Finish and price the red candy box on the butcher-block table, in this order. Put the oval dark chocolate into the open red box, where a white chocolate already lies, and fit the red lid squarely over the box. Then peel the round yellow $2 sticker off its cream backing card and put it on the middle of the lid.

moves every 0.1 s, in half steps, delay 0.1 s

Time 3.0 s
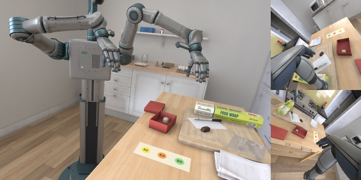C518 R474537441500600500570500428093t515490622i521603619m504605623r487605619l472601598e371506448 L578542455500600500485500599093t515510622i521397619m504395623r487394619l472398598e498470498

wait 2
Li501500500r500508502l500502501
Li502500500m501500500r500536501l501519507
Li502500500m502500500r501558485l504543503
Lr503561465l509560482
Lr504539462l509549468
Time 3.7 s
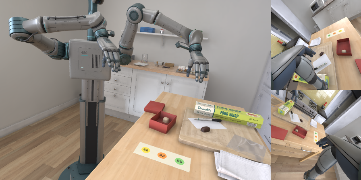C518 R474537441500600500570500428093t515490622i521603619m504605623r487605619l472601598e371506448 L578542455500600500485500599093t515510622i523397619m505395623r487429620l473418605e498470498

Lr503517472l507526470
Lr501504487l503508483
Ll501501495
L500502498r500501498l501501498
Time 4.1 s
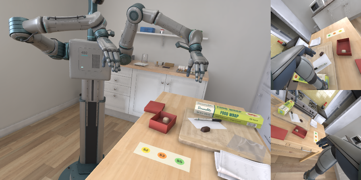C518 R474537441500600500570500428093t515490622i521603619m504605623r487605619l472601598e371506448 L578542455500600500485500599093t515510622i523397619m506395623r491468582l481466575e498470498

L503506493500502498500r500501498l501500499
L508514483497504496500
L510522470497506492500e518504501
L512530456494508489500r500500499e523504505
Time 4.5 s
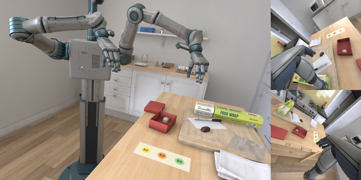C518 R474537441500600500570500428093t515490622i521603619m504605623r487605619l472601598e371506448 L578544453502600499487501599093t515510622i523397619m506395623r491469579l482468571e499470497

L514536445492508487500e531508504
L515542435492508485500e536512501
L515544423489508483500e541514502
L512542415485506482500e545516504
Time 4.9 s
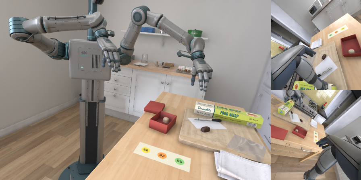C518 R474537441500600500570500428093t515490622i521603619m504605623r487605619l472601598e371506448 L582551441511599494493506600093t515510622i523397619m506395623r491469579l482468571e506472498

L509540408483504480500e548520507
L506534406481500481500e552524509
L506526406481494483500e554526510
L503518409482488485500e557528514
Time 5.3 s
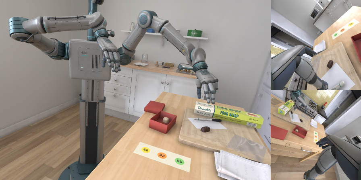C518 R474537441500600500570500428093t515490622i521603619m504605623r487605619l472601598e371506448 L584560422523596483498518598093t515510622i523397619m506395623r491469579l482468571e516477499

L502510417484484488500e557532518
L504500429487480492500e557536520
L505492441490476497500e558538522
L506486459494474503500e554540524
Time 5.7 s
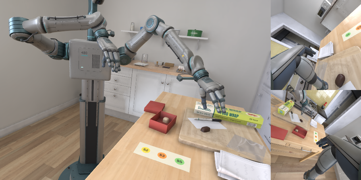C518 R474537441500600500570500428093t515490622i521603619m504605623r487605619l472601598e371506448 L585563405533591476491529595093t515510622i523397619m506395623r491469579l482468571e527484501

L508480473499474506500e552542527
L506480487504476512500e546542526
L506480501506478515500e540538522
L506480511509480519500e536538523
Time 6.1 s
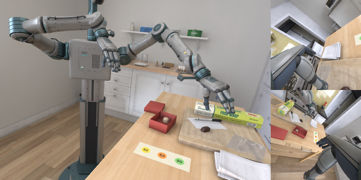C518 R474537441500600500570500428093t515490622i521603619m504605623r487605619l472601598e371506448 L586560397534592480472530591093t515510622i523397619m506395623r491469579l482468571e538492506

L505480519511486521500e529536522
L502480528511490523500e528536524
L501480532511494521500e524532523
L501480532509496521500e519528521
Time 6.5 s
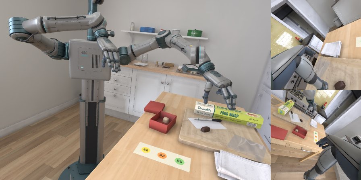C518 R474537441500600500570500428093t515490622i521603619m504605623r487605619l472601598e371506448 L587556401521597490456518588093t515510622i523397619m506395623r491469579l482468571e545500511

L501484532509498519500e517526518
L502486530509500517500e514524514
L502488524506502513500e510518513
L501490518503502510500e505510509
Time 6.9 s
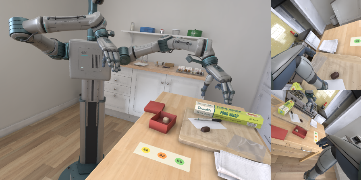C518 R474537441500600500570500428093t515490622i521603619m504605623r487605619l472601598e371506448 L587552408507600497452506587093t515510622i523397619m506395623r491469579l482468571e549506515

L500494512503502506500e503506506
L499496506
L500500502500500502500
L500500500
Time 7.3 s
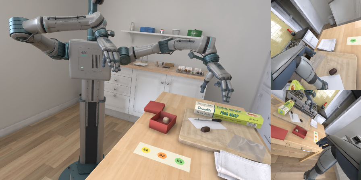C518 R474537441500600500570500428093t515490622i521603619m504605623r487605619l472601598e371506448 L587550412500600500453500588093t515510622i523397619m506395623r491469579l482468571e550508517

hold
hold
L500530498t500488500i500510503m500512500
L500560498
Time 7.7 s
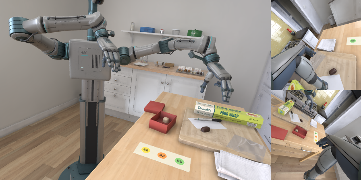C518 R474537441500600500570500428093t515490622i521603619m504605623r487605619l472601598e371506448 L586550412500600500453500588093t515510622i523397619m506395623r491469579l482468571e550508517

L500580500t500489500m500511500
L502588500t500489500i500511502m500511500
L500582500t500489500i500512501m500512500
L500572500500500498500t500490500i500511501m500512500e506522499
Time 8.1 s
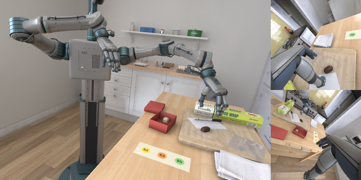C518 R474537441500600500570500428093t515490622i521603619m504605623r487605619l472601598e371506448 L587566412500600500453500588073t515496622i523408622m506409623r491469579l482468571e551512517

L498556500t500493500i500510500m500505500
L500542500t500495500i500503500m500505500
L500522500t500495500i500502500
Lt500501500
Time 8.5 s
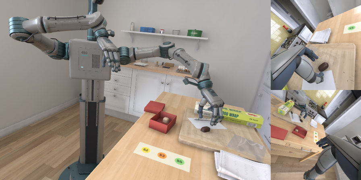C518 R474537441500600500570500428093t515490622i521603619m504605623r487605619l472601598e371506448 L587579412501600500453500588049t515485622i523421623m506421623r491469579l482468571e552515516

Lt501489497i500508499m500510498r500501497l501501498
Lt500500499i500498500m500501500r500500499l501500500
L500500500t501486497i500506499m500507498r500500497l501500498
L502504498t499503501i500498500m501496501r500499501l500499501
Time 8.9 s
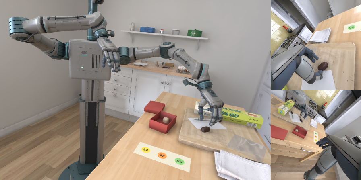C518 R474537441500600500570500428093t515490622i521603619m504605623r487605619l472601598e371506448 L586579412501600500453500588040t516479621i523423623m506426622r491469577l482468570e552515516

L501510496
L501510496m500495501r500500501
L504510497
L504510497
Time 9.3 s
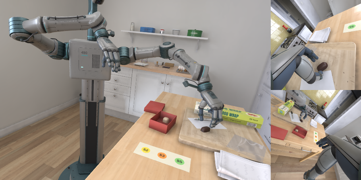C518 R474537441500600500570500428093t515490622i521603619m504605623r487605619l472601598e371506448 L587581411501600500453500588043t515481622i523423623m506423623r491469578l482467570e552516515

L501510496t500501500
L501512496
L502512498500502502500
L502510500
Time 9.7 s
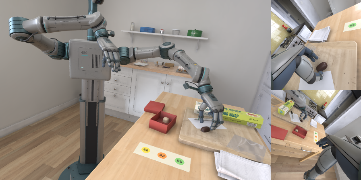C518 R474537441500600500570500428093t515490622i521603619m504605623r487605619l472601598e371506448 L587583410501600500453500588044t515482622i523423623m506423623r491469578l482467570e551516513

L502510500
L500510498
L498512498
L500512500
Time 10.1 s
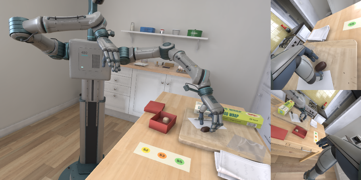C518 R474537441500600500570500428093t515490622i521603619m504605623r487605619l472601598e371506448 L587586410500600500453500589044t515482622i523423623m506423623r491469578l482467570e551516513

L500512502
L500510500
L500512500
L500512500
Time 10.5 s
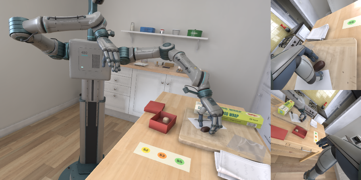C518 R474537441500600500570500428093t515490622i521603619m504605623r487605619l472601598e371506448 L587588410500600500453500589044t515482622i523423623m506423623r491469578l482467570e551517512

L500500500
hold
hold
hold
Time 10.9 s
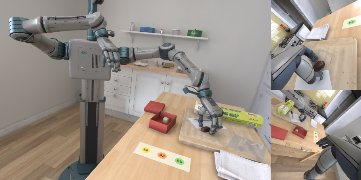C518 R474537441500600500570500428093t515490622i521603619m504605623r487605619l472601598e371506448 L587589410500600500453500589044t515482622i523423623m506423623r491469578l482467570e551517512

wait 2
Lt500497500i500503500m500504500
Lt500495500i500505500m500505500
Lm500505500
Lt500496500i500504500m500505500
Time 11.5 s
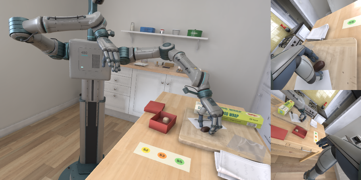C518 R474537441500600500570500428093t515490622i521603619m504605623r487605619l472601598e371506448 L587588410500600500453500589040t515480622i523425623m506426623r491469578l482467570e551517512

Lt500496500i500504500m500505500
Li500504500m500505500
Lt500496500i500504500m500505500
Lt500496500i500504500m500505500
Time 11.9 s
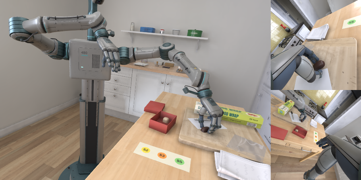C518 R474537441500600500570500428093t515490622i521603619m504605623r487605619l472601598e371506448 L587588410500600500453500589030t515476622i523431623m506432623r491469578l482467570e551517512

Lt500496500i500504500m500505500
Lt500495500i500504500m501500500
Lt500498500i500504500
Lt500501500i500505500m500498500
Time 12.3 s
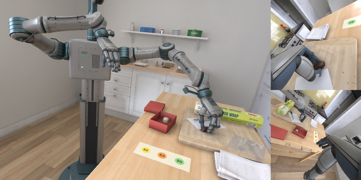C518 R474537441500600500570500428093t515490622i521603619m504605623r487605619l472601598e371506448 L587588410500600500453500589022t515473622i523435623m506436623r491469578l482467570e551517512

Lt500497499i500501500m500503499
Lt501492498i500503500m499505499r500501497l501501498
Lr500501496l501501496
Lm500504499r500501496l502501496
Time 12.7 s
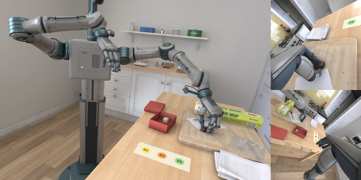C518 R474537441500600500570500428093t515490622i521603619m504605623r487605619l472601598e371506448 L587588410500600500453500589021t515473622i524437623m506436623r492469578l482467570e551517512

Lr500501496l502501496
Lr500501496l501501496
Lr500501496
L500500502r500501496l501500498
L500476502500504500500
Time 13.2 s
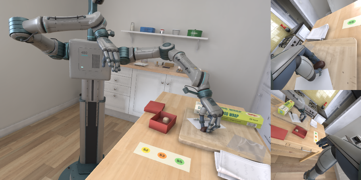C518 R474537441500600500570500428093t515490622i521603619m504605623r487605619l472601598e371506448 L587588410500600500453500589020t515471622i524437623m507436623r492471572l483469563e551517512

L498446500500510500500r500500497l501500499
L484426502498520500500
L469424507500528500500
L455442511500534500500
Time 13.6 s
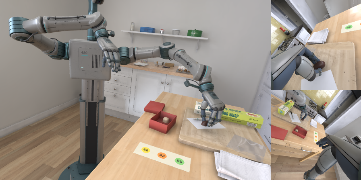C518 R474537441500600500570500428093t515490622i521603619m504605623r487605619l472601598e371506448 L586579411500600500461500592020t515472622i524437623m507436623r492471570l483469561e552516515

L445468514500536500500
L442488515500536500500
L438496515500538500500
L436500516500538500500
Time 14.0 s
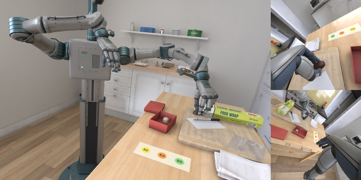C518 R474537441500600500570500428093t515490622i521603619m504605623r487605619l472601598e371506448 L575570413500600500486501599020t515472622i524437623m507436623r492471569l483469561e553518522

L436500516500536502500
L436500516500536502500
L436500516500536500500
L436502517502536500500
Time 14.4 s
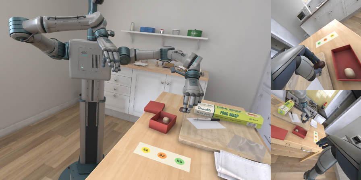C518 R474537441500600500570500428093t515490622i521603619m504605623r487605619l472601598e371506448 L561570417500600499514501599020t515472622i524437623m507436623r492471569l483469561e555522526

L436502517502538502500
L438506515500536502500
L438514515500534502500
L455524511500526502500
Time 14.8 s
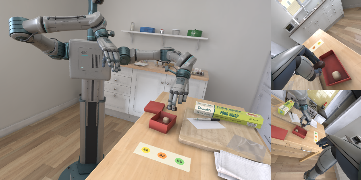C518 R474537441500600500570500428093t515490622i521603619m504605623r487605619l472601598e371506448 L547571420500600500541500591020t515472622i524437623m507436623r492471569l483469561e555523528

L477532505500514500500
L492526503
hold
L500500500500500502500
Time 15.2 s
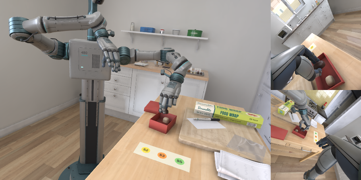C518 R474537441500600500570500428093t515490622i521603619m504605623r487605619l472601598e371506448 L540576422500600500552500585020t515472622i524437623m507436623r492471569l483469561e555524527

hold
hold
L500526488
L500550476500502498500e497492466
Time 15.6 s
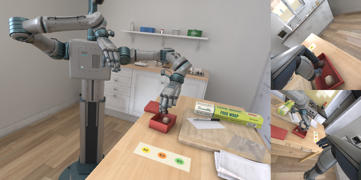C518 R474537441500600500570500428093t515490622i521603619m504605623r487605619l472601598e371506448 L540577422500600500552501585020t515472622i524437623m507436623r492471569l483469561e555524527

L501560482e498500472
L499558494500500500500
L500544500
L500530502
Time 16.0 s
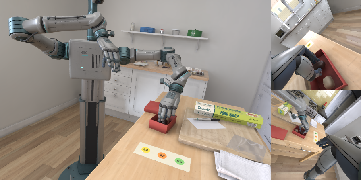C518 R474537441500600500570500428093t515490622i521603619m504605623r487605619l472601598e371505448 L540588419500600500553500585020t515471622i524437623m507436623r492471569l483469561e554523522

L500516502
hold
hold
hold
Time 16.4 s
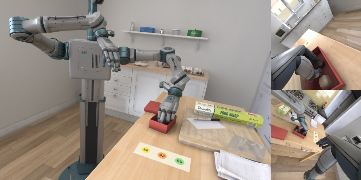C518 R474537442500600500570500428093t515490622i521603619m504605623r487605619l472601598e371505448 L540592419500600500553500585020t515471622i524437623m507437623r492471569l483469561e554524521

Lt500496499i500501500m500502499
Lt499500500i500501500m499500500r500500501
Lt500502500i500498500m500498500r500500501
Lt500505500i500496500m500495500r500500499
Li500495500r500500499
Lt500504500
Lt500504500m500497500
hold
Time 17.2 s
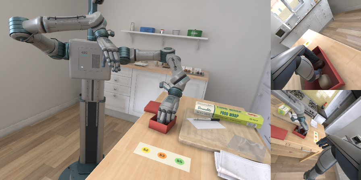C518 R474537441500600500570500428093t515490622i521603619m504605623r487605619l472601598e371506448 L540592419500600499553500585027t515475622i524432623m506433623r492471570l483470561e554524522

Lm500497500
Lt500503501
hold
hold
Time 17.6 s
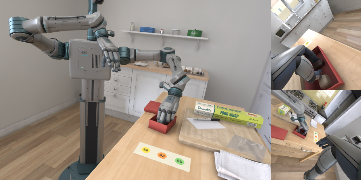C518 R474537441500600500570500428093t515490622i521603619m504605623r487605619l472601598e371505448 L540592419500600499553500585030t515476621i524432623m506431623r492471570l483470561e554524522

hold
hold
L500484500
L500462500t501503501m501498501
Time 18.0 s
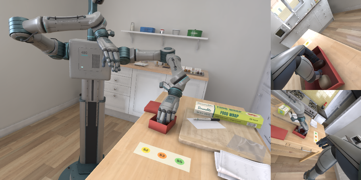C518 R474537441500600500570500428093t515490622i521603619m504605623r487605619l472601598e371505448 L540592419500600500553500585030t515476622i524432623m506431623r492471570l483470561e554524521

L500440498t500498500i500498500m500499500r500499502l500500502
L500428500502500500500t500496500m500501500r499499503l499499504
L500424500i500499500l499499505
L500432500r499499503
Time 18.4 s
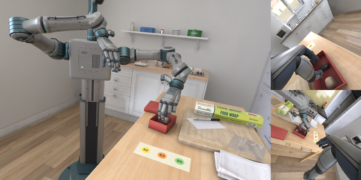C518 R474537441500600500570500428093t515490622i521603619m504605623r487605619l472601598e371506448 L540580419500600500553500585032t515477622i524430623m507429623r492470572l483469563e554522523

L500460500r500499503
Lr500499503l500499502
L500500500l500499502
Lr500500502l500499504
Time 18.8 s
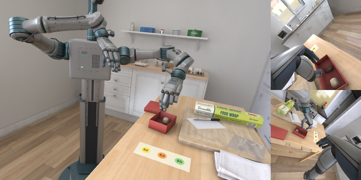C518 R474537441500600500570500428093t515490622i521603619m504605623r487605619l472601598e371506448 L540571419500600501553499585030t515475622i524430623m507431623r491469576l482468567e554520524

hold
Lt500507502i500490500m500496501r500500502
Lt499527502i500469495m500480500r498491516l499497508
Lt500548493i499454486m499462494r495460535l494480527
Lt499551484i497455480m498450485r495425531l488443530
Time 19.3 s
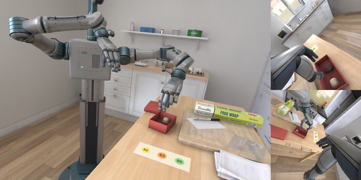C518 R474537441500600500570500428093t515490622i521603619m504605623r487605619l472601598e371505448 L540571419500600501553499585047t515483624i524419623m507425624r491467582l482467572e554520524

Lt500536481m497459482r497410504l487418503
Lt500518487i498484487r501436488l490432485
Lt501507493i499492493m499488491l497464480
Lt501502497m500495496r501491493l501488489
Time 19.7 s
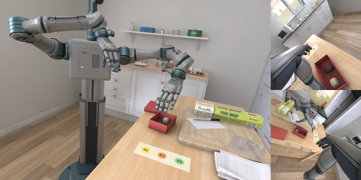C518 R474537441500600500570500428093t515490622i521603619m504605623r487605619l472601598e371505448 L540571419500600501553499585093t514536607i521372601m504371606r487373603l467385587e554520524

Lr500497497l501494493
Re494474513 Lt500501499l501496494
Re490448526
Re489438534
